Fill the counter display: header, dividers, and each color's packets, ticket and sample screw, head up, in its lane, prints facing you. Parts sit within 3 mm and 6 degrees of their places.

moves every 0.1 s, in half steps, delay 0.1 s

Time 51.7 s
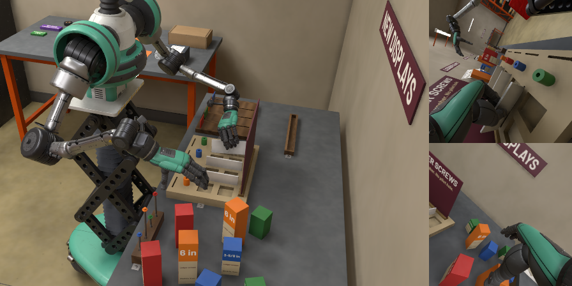C535 R485696474524597499597476498096t515488623i521606624m504606625r487607622l472604602e380690503 L522746596527589464545521587000t516460624i520445627m504449624r488453622l473451610e459698685

L495502488526502497500
L495502487525502499500
L499504488521500502500
L501506494513500506500
L504508497506500510500
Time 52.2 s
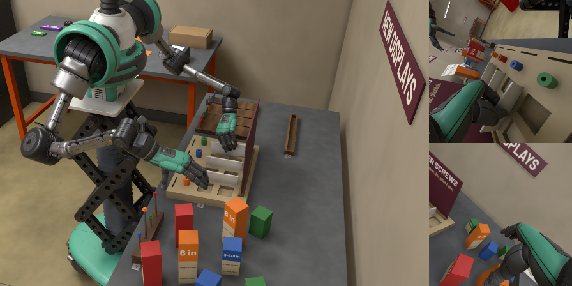C535 R485696474524597499597476498096t515488623i521606624m504606625r487607622l472604602e380690503 L521748594529595485546500589000t516461624i520446627m504449624r488453622l473451610e464697682

L503508499503500508500
L503508499500500504500
L503508499t500466482i498527487m501504499r501505497
hold
L500502500
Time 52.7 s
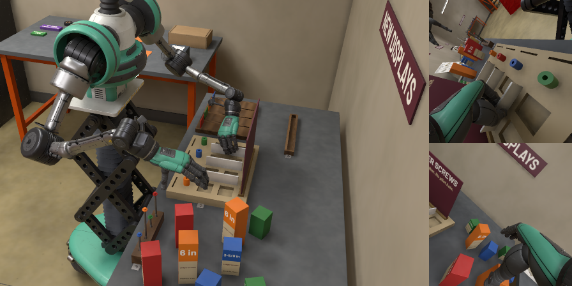C535 R485696474524597499597476498096t515488623i521606624m504606625r487607622l472604602e380690503 L522750594523596488546500589000t516461624i521446627m504448624r488453622l473451610e466697679

hold
hold
Lt499476490i498518493m500503499r501504498
L500500500t499494498i500504499m500501500r500501500
Lt500501500i501499500m500499500r500499500l500499500
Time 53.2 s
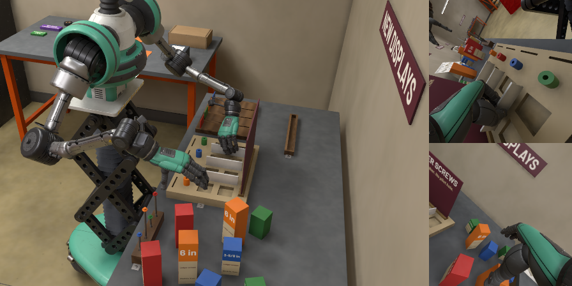C535 R485696474524597499597475498096t515488623i521606624m504606625r487607622l472604602e380690503 L522750594524596487546500589000t515461624i520446627m504448625r488452622l473451610e466697679

Lt500501500i501499500m500498500r500498500l500498500
Lt500501500i500498500m500497500r500497500l500497500
Lt500501499i500494501m500497500r500497500l500497500
Lt500505499i500490500m500493500r500492500l500491500
R504502491499502502500t500505501i500495501m500495500r500495500l500497502 L501492503t499512499i500482498m500488500r500488500l499484500
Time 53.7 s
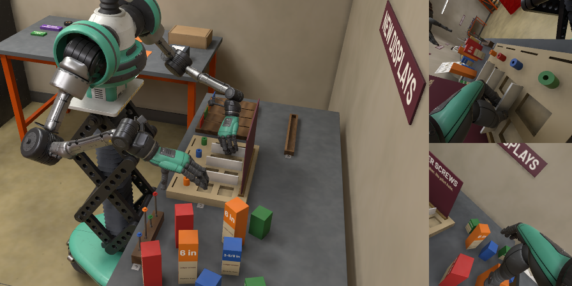C535 R485696474524597499597475498096t515488623i521606624m504606625r487607622l472604602e380690503 L522750593524596488546500589005t516465625i521444627m504445625r488449622l473448609e466697679

R513510473499504502500t500510501i500490501m500489500r500489500l500492504 L500474500i500485498m500488501r500483501l500487500
R523520453498510504500t500511501i500488501m500488500r500488500l500491505 L500452504500496500500t500506500i500493498r500489500
R535528435496516509500t500512500i500489500m500488500r500488500l501492504 L498432517499488502500t500501500r500493500l500494500
R540532424496522512500t500508501i500497500m500499500r500495500 L493430541497478505500i500503500m500499500
R542536420496528513500t500501500m500499500r500499500l500501500 L488446570496468509500
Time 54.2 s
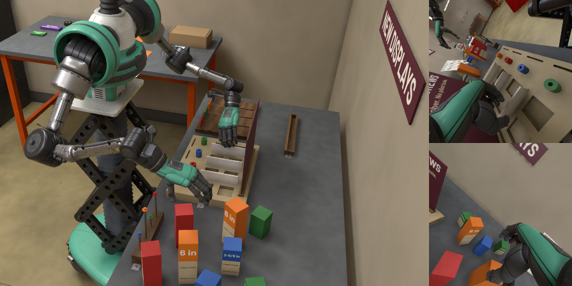C535 R491701462519598496598481490075t515502624i521591626m504592625r488592622l472595607e385688498 L521739596524596488540501591029t515475624i521430625m504432626r488432622l472431610e467695682

R540538419495530515500t500503500i500499500m500499500r500498500l500498501 L483468592496460509500
R539542421496530516500t500517499i500491500m500494500l500498501 L481482602496456509500
R538546423497530514500t499500500i500499500m500499500r500499500l500499500 L482490605493452510500
R537554425497528514500t500503500i500498500m500498500r500499500l500498501 L488492606493450510500
R535560430498524513500t500492500i500502500l500499500 L493490604493448510500
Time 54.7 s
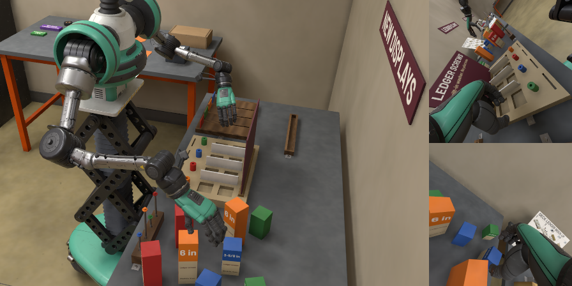C535 R500712441503600491593494465064t515510625i521588626m504590625r488590622l473591608e400681489 L517732622519598492502508600028t515475624i521432625m504432625r488431622l472429610e452688704

R531568442497518510500 L500486603491448509500
R522568460499512506500 L505482603490448506500e430446550
R510558480499506502500 L511478604488446505500e428462533
R503540495 L517474600489446504500e429480516
L525472599489448504500
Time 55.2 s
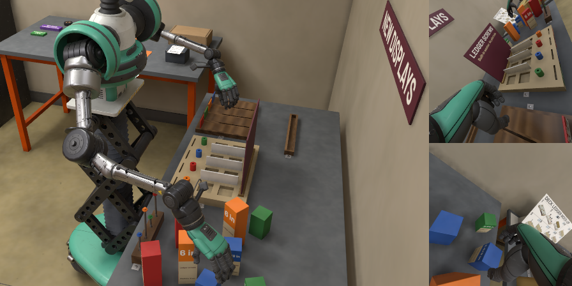C535 R505729430495599491588501453069t515505625i521588626m504589625r488589622l472591608e415681490 L519727649516598490454516587028t515475624i521432625m504432625r488431622l472429610e433674720

R502504501 L529468599490450502500
L532468598490450502500
L534466597491452500500
R500498500 L535466596492456498500
L531470587494464499500
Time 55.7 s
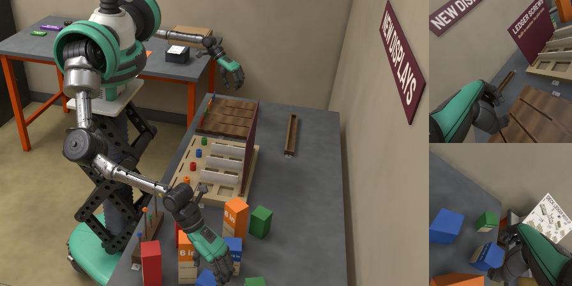C535 R506730430495599491589500454069t515505625i521588626m504589625r488589622l472591608e416681490 L527718675520597489421523556028t515475624i521432625m504432625r488431622l472429610e420675719

L525476571496472500500
L519484547498482499500
L509492522
L502498505500498500500
hold
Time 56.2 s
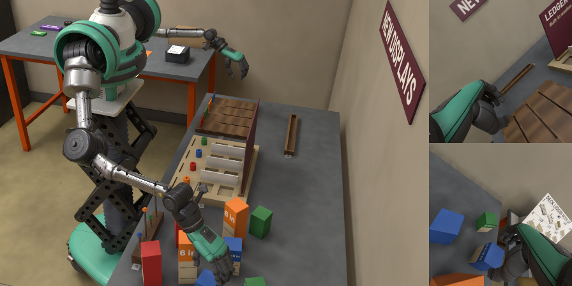C535 R506730430495599491589500454069t515505625i521588626m504589625r488589622l472591608e415681490 L532713688522597489412525540028t515475624i521432625m504432625r488431622l472429610e418677718

hold
L500500500
hold
hold
hold
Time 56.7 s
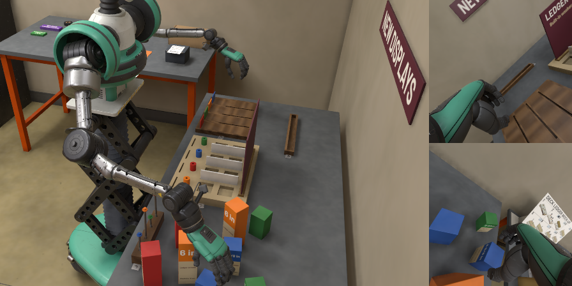C535 R506730430495599491589500454069t515505625i521588626m504589625r488589622l472591608e415681490 L532714688522597489412525540028t515475624i521432625m504432625r488431622l472429610e418677718

hold
R497508496t500501500i500499500m500498500r500498500l500496501
R495518493t500504500i500496500m500495500r500495500l500492501
R496524494m500495500
R499526497t500504500i500496500m500495500r500495500l500495500
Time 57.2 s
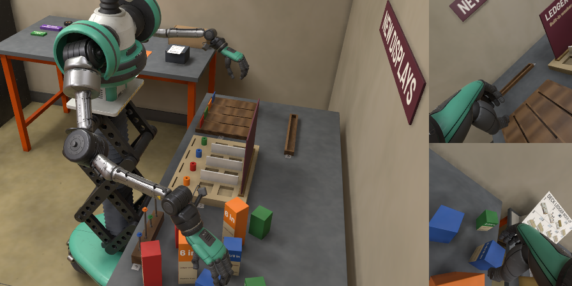C535 R505732429495599491589500454064t515507625i521586626m504586625r488586622l473585609e416682490 L532714688522597489412525540028t515475624i521432625m504432625r488431622l472429610e418677718

R500526500t500504500i500496500m500495500r500495500l500496500
R500526500i500496500m500495500r500495500l500496500
R500526500t500504500i500495500m500495500r500495500l500495500
R500526500t500504500i500495500m500495500r500495500l500496500
R498522499t500504500i500495500m500500499r500495500l500496500
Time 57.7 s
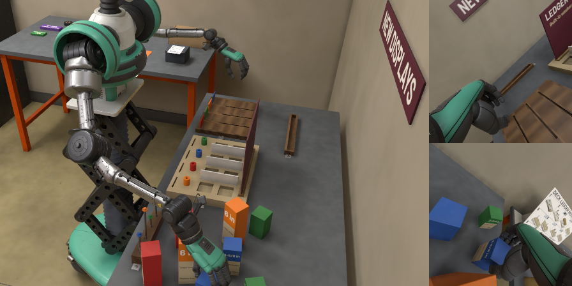C535 R505740429495599491589500454052t515512625i521580626m504579625r488579622l472578609e417683492 L532714688522597489412525540028t515475624i521432625m504432625r488431622l472429610e418677718

R498516499t500499500i500498500m500501500r499500500l500495500
R499510502t500508499i500497499m500498499r500499500l500499500
Rt501517498i500492499m500495500r500498500
R500502500t502523496i500489498m500493499
Rr500497499
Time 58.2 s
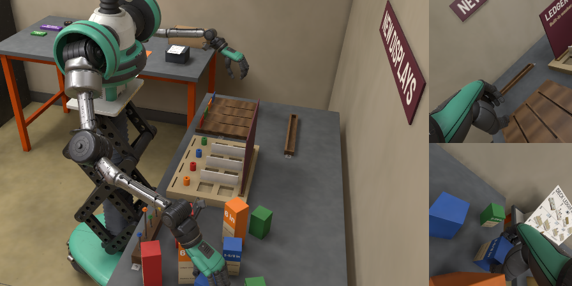C535 R505742428495599491589500454048t515515624i521577625m504577625r487577622l472575609e418684493 L532714688522597489412525540028t515475624i521432625m504432625r488431622l472429610e418677718

R500498500t501523496i500487498m500493499r500496499l500498500
R500482500t501522496
R502458501r500497500
R502426501497492501500
R499404506499484502500
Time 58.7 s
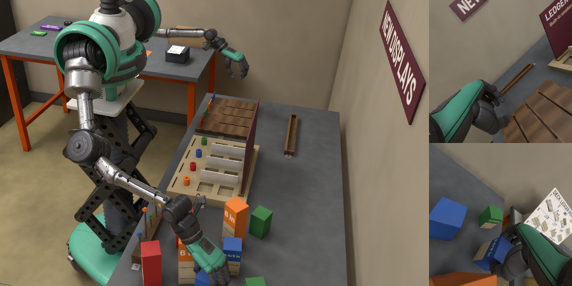C535 R505737429495599491589500454047t516515624i521577625m504577625r487576622l472573609e417683492 L532714688522597489412525540028t515475624i521432625m504432625r488431622l472429610e418677718

R500390513499480502500
R502388519499476502500
R504390529499474502500
R506394538500472500500
R506402552502472501500
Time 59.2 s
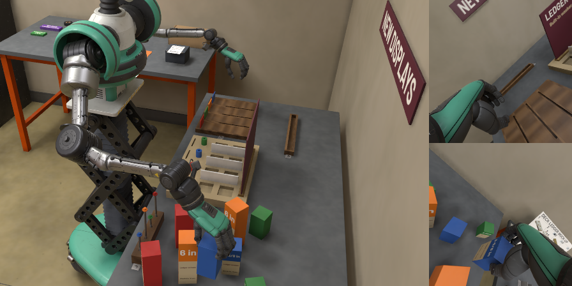C535 R505709434496599488596501473047t516515624i521577625m504577625r487576622l472573609e413676486 L532714688522597489412525540028t515475624i521432625m504432625r488431622l472429610e418677718

R507412566501470503500
R510428583499468502500
R511442595499468502500
R511464604499468502500
R511482608499466502500
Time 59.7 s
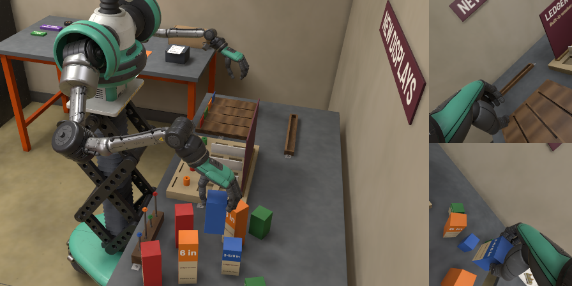C535 R508690454498599486600502501047t516515624i521577625m504577625r487576622l472573609e411672484 L532714688522597489412525540028t515475624i521432625m504432625r488431622l472429610e418677718

R512498611501466503500
R512504611501466503500
R513508609499464502500
R513508609499464502500
R512506611500466500500
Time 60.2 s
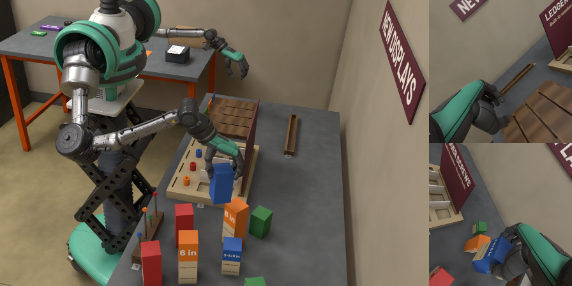C535 R512691483500599484594505533047t516515624i521577625m504577625r487576622l472573609e413675485 L532714688522597489412525540028t515475624i521432625m504432625r488431622l472429610e418677718

R512504611500466500500
R513502609497464501500t499522496m500493498r501496499
R516500608497464501500
R515500610500466500500
R515500610500466500500
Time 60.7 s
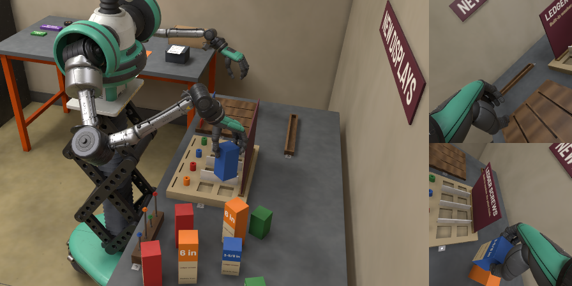C535 R516692513505598483579507561047t515515624i521577625m504577625r488576622l472573609e421679489 L532714688522597489412525540028t515475624i521432625m504432625r488431622l472429610e418677718

R514496607500466500500e555518534
R516494608498468499500
R516494608498468499500
R516492608498468499500
R516494608500470500500
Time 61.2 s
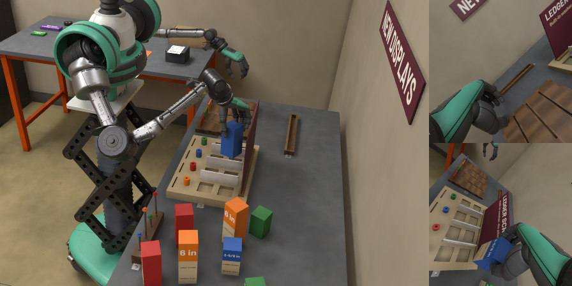C535 R521692545510598483554509584047t515515624i521577625m504577625r488576622l472573609e439682501 L532714688522597489412525540028t515475624i521432625m504432625r488431622l472429610e418677718

R516500608500472500500
R515514605500472500500
R515530601499474497500
R513550591499476497500
R510566579501478498500
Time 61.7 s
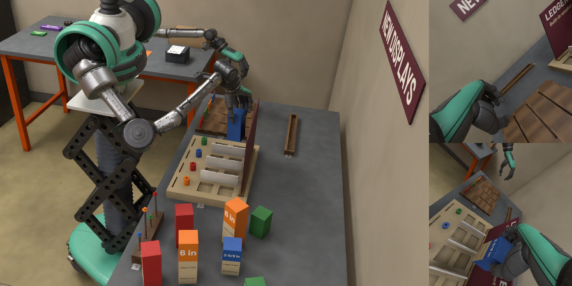C535 R525696570514598485534509594047t515515624i521577625m504577625r488576622l472573609e450683512 L532714688522597489412525540028t515475624i521432625m504432625r488431622l472429610e418677718

R508584560501480498500
R506594546501486498500
R504600529500494500500
R503598517500498500500
R501582507
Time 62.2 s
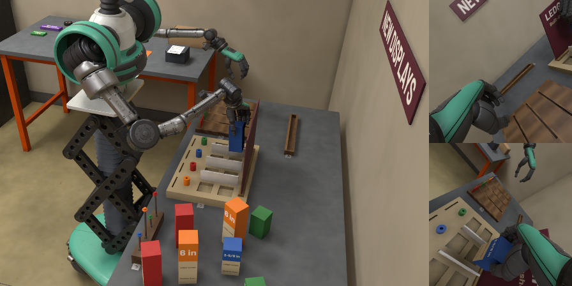C535 R527721583515598486522510597047t515515624i521577625m504577625r488576622l472573609e450689521 L532714688522597489412525540028t515475624i521432625m504432625r488431622l472429610e418677718

R499560502
R499530497
hold
hold
hold
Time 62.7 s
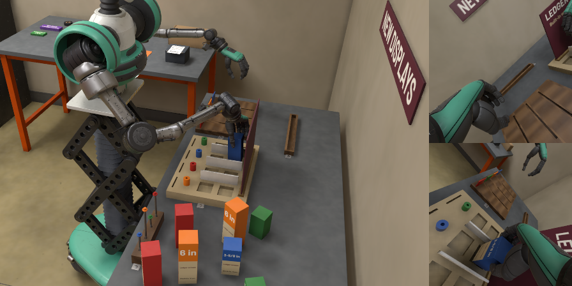C535 R527732584516598487521510597047t515515624i521577625m504577625r488576622l472573609e447692523 L532714688522597489412525540028t515475624i521432625m504432625r488431622l472429610e418677718

hold
Rt501523496i499489498m501493498r500497500
R500500500500498500500
R498504499500496500500
R498508499500494500500
R498510499
R500510500
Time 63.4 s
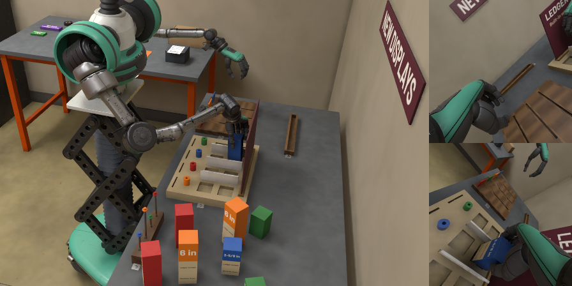C535 R527733584516598487519510598047t516515624i521577625m505577625r488576622l472573609e447692523 L532714688522597489412525540028t515475624i521432625m504432625r488431622l472429610e418677718

R496508503
R495502506
R493498510
R495500506502500501500
R501502498507500504500
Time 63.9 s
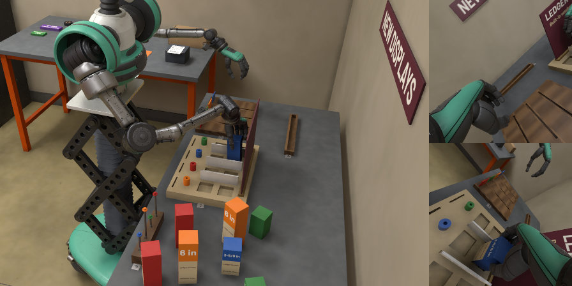C535 R526735585516598487518510598047t515515624i521577625m505577625r488576622l472573609e447693523 L532714688522597489412525540028t515475624i521432625m504432625r488431622l472429610e418677718

R506502492512500508500
R506502492513500509500
R506502492513500506500
R504504493509500504500
R503508495
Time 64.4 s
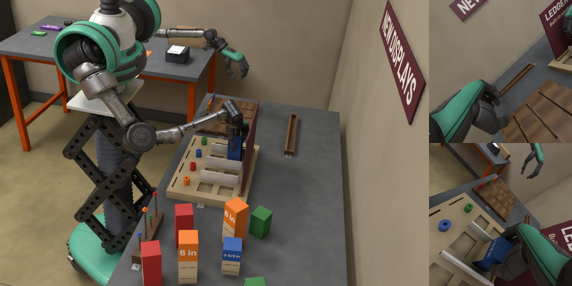C535 R527736583511599495518503598047t515515624i521577625m505577625r488576622l472573609e447693523 L532714688522597489412525540028t515475624i521432625m504432625r488431622l472429610e418677718

R502510496
R501510498
R501508498
R501504498
R501500498
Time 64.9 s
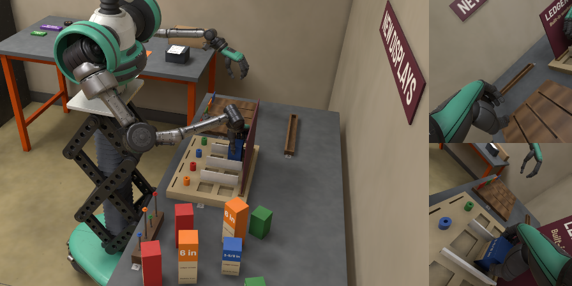C535 R528738582510599497518501598047t515515624i521577625m505577625r488576622l472573609e447693524 L532714688522597489412525540028t515475624i521432625m504432625r488431622l472429610e418677718

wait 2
Rt500512498i500494499m500496499r500498500
Rt499500500i500500501m500499500r500500501
Rt500499500i500501500m500501500r500501500l500501500
Rt500499500i500502500m500502500r500502500l500502500
Rt500499500m500503500r500503499l500503500
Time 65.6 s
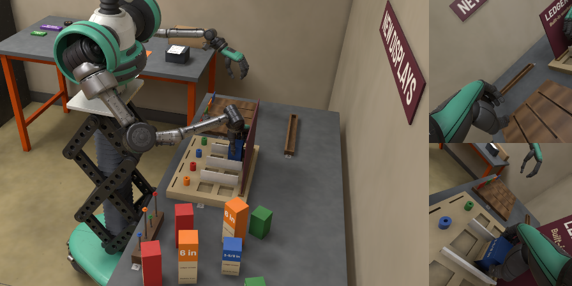C535 R528738582510599497518501598052t516512624i521579625m505578625r487578622l472574609e447693524 L532714688522597489412525540028t515475624i521432625m504432625r488431622l472429610e418677718

Rt500498500i500503500m500503500r500503500l500504500
Rt500493500i500508500m500508500r500509500l500513500
Rt500494500i500507500r500508500l501511500
Rt500496500
R500496500i500502500r500503499l500504499
R500480500t500499500i500502500m500502500r500503500l500502500
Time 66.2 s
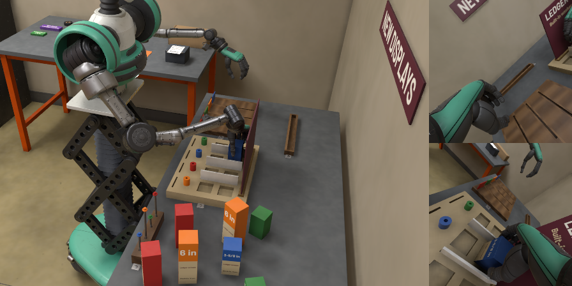C535 R528738582510599497518501598065t515506625i521586625m505587625r487587622l473587609e447693524 L532714688522597489412525540028t515475624i521432625m504432625r488431622l472429610e418677718

R499458497i500502500r500502500l500501500
R494436481502498501500l500501500
R484426461504496502500l500502499
R474438431508494502500
R465458409512490504500
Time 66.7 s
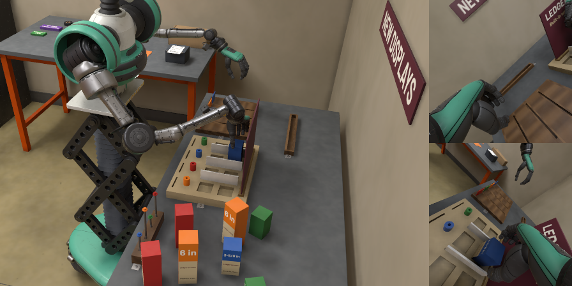C535 R525724577510600499516499599068t515505625i521588625m504588625r487589622l473590609e447691519 L532714689522597489412525540028t515475624i521432625m504432625r488431622l472429610e418677718

R461470398513486504500l500499500
R460476396513484504500l500498501
R463478395515484505500
R463480395514484507500
R464480393514484507500l500502500
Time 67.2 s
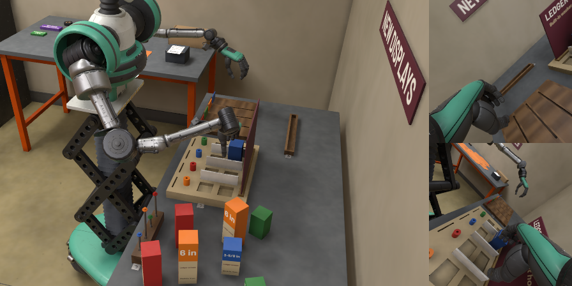C535 R515717550506599513504487599068t515505625i521588625m505588625r487589622l472589609e436688505 L532714688522597489412525540028t515475624i521432625m504432625r488431622l472429610e418677718

R464482393513486506500
R464482393511488505500
R464482393508492506500
R465482396504496504500
R466482401e478468467
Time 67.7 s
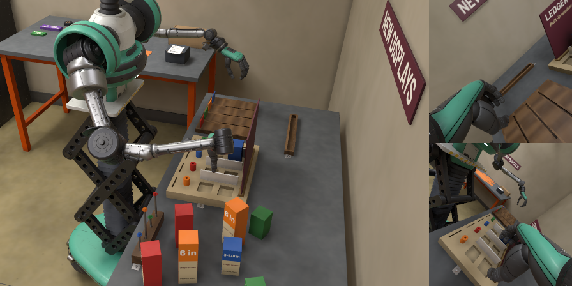C535 R505711523500597523494477597068t515505625i521588625m504588625r487589622l473589609e430682495 L532714688522597489412525540028t515475624i521432625m504432625r488431622l472429610e418677718

R473486420e480464468
R480488441e487470476
R488496470
R497498492
hold
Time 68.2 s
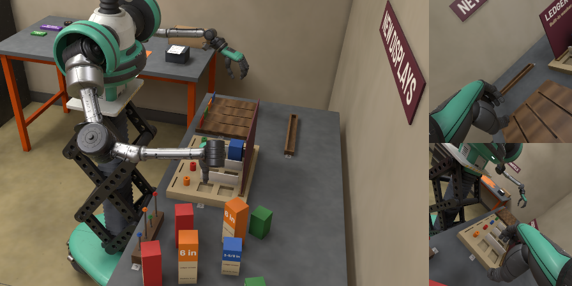C535 R499708507499597524494476597068t515505625i521588625m504588625r487589622l473589609e425675489 L532713688522597489412525540028t515475624i521432625m504432625r488431622l472429610e418677718

hold
hold
B500495500
B500485500
B501474500
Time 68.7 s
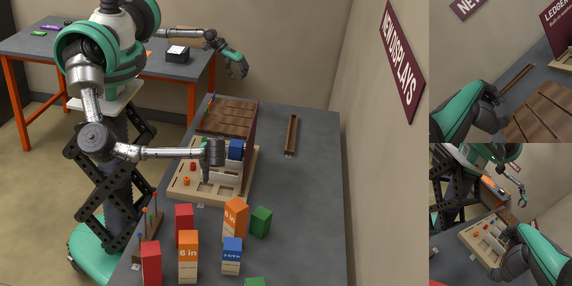C535 R499708507499597523494477597068t515505625i521588625m504588625r487589622l473589609e425675488 L532714688522597489412525540028t515475624i521432625m504432625r488431622l472429610e418677717

B501464500
B501456500
B501450500
B502447499
B501445499
